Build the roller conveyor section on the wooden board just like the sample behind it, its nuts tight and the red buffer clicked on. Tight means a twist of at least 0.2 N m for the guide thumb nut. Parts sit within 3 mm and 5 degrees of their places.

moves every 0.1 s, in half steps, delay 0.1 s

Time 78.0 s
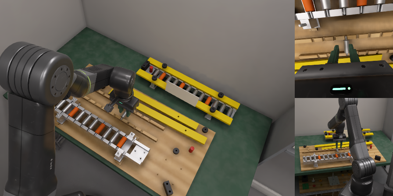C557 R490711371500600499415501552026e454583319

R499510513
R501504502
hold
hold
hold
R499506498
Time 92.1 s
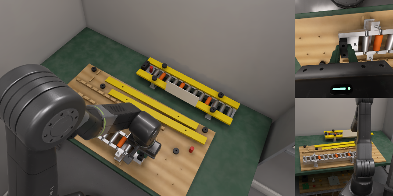C557 R509707322500600500414500552019e464572294

R498500499500500500510
hold
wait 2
R499494498
R499480498
R504462501500494500500
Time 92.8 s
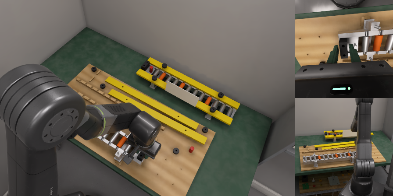C557 R509706322500600500414500552029e464571293

R518444503500482500500
R539444506500472500500
R567474511500468500500
R587504516500468500500
R596520517500468500500
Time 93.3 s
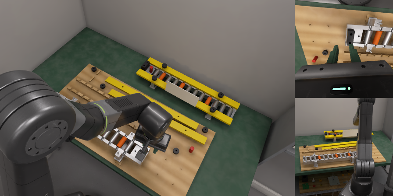C557 R521696324500600500405500532029e468572291

R595522515500466500500
R594522516500466500500
R592522516499466498500
R590522517501468498500
R582522513501472498500
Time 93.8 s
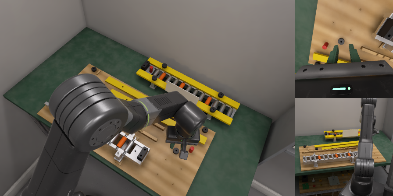C557 R547702329499600500400499501029e486584299

R567524511500476500500
R546526508500482500500
R524524504501490498500
R508516500501496498500
R500506500
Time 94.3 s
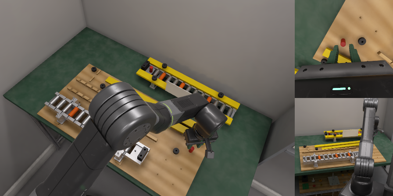C557 R561709332499600500401499484029e494592302

hold
hold
hold
R499508498
R499518498
R498526499
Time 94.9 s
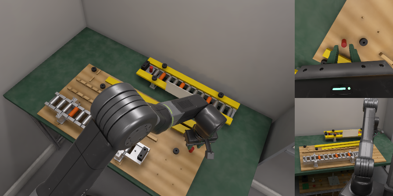C557 R561711332500600500401500484029e495594303

R498528499
R498522501
R498514501
R498506499
hold
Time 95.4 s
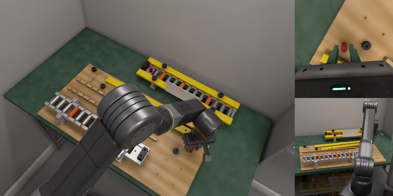C557 R561717332500600500401500484029e497596304

hold
hold
R498498501500500500471
hold
hold
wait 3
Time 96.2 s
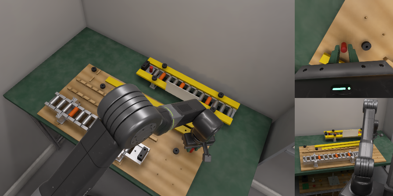C557 R561717332500600500401500484016e497596304

hold
hold
R498490499
R498476499500498500500
R487458497500490500500
R470440498500478500500
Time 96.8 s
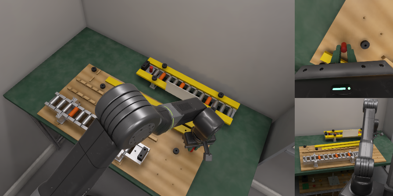C557 R560712332500600500402500480016e495593303

R449436495500472500500
R429446492500468500500
R415462492500466500500
R409472492500466500500
R407478492500466500500
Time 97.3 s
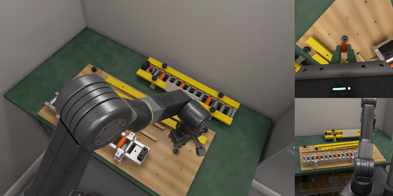C557 R541699330500600500412501452016e479579297

R407480492498466501500
R407480492499466502500
R407478492501466502500
R408484490500466500500
R409492492500468500500
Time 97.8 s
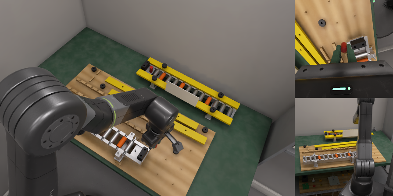C557 R515694328500600500432500426016e462570290

R423506492501472502500
R445524494501476502500
R466534497500484500500
R483530498500492500500
R494518500
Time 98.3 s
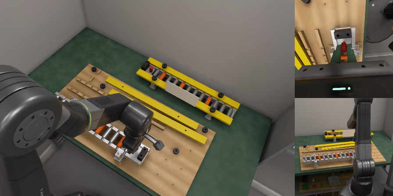C557 R502700327500600500447500415016e457568290

hold
hold
hold
R498502499500498500500
R498506499
R496508501
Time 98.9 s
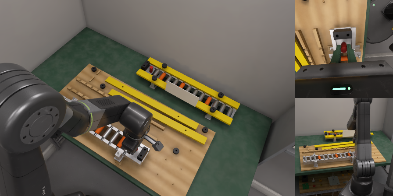C557 R502702327500600500448500414016e458569292

R498508501
R498508499
R498510499
R498510499
R498508499
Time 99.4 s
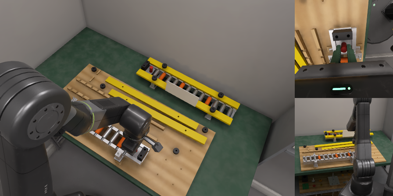C557 R502705327500600500448500414016e459570294

R498508499
R498510501
R498510501
R499510498
R499512498
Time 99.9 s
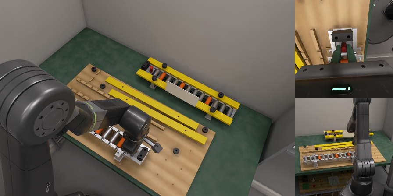C557 R502707327500600500448500414016e460571296

R499516498
R498516499
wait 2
R498512499
R498506499
R498500499
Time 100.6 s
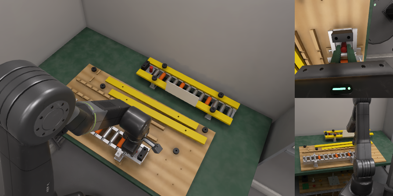C557 R502707327500600500448500414016e461571296

R498496499
hold
hold
R498498499
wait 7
R498498499500500500524
hold
hold
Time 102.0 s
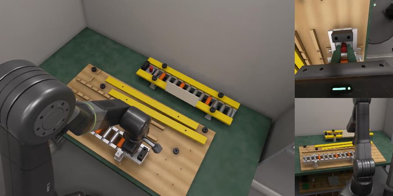C557 R502707327500600500448500414016e460571296

hold
hold
R500500500
R500496500
R499478502
